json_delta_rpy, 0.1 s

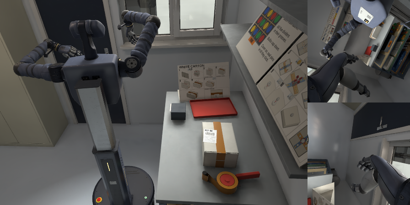R 594 -207 479, -9 -58 -81, 65 58 -49, 56, tips 15 12 124, 21 82 125, 4 82 125, -12 83 122, -28 85 109. L 471 263 422, 21 -52 -82, 49 79 -37, 96, tips 15 12 123, 22 -105 124, 4 -106 125, -12 -107 122, -28 -103 103. Base. Camera -1146 -384 1095, 82 4 -57, -1 -100 -8

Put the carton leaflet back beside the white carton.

{"base": {"forward": 18.8, "left": -0.5, "turn_left": -3.5}}
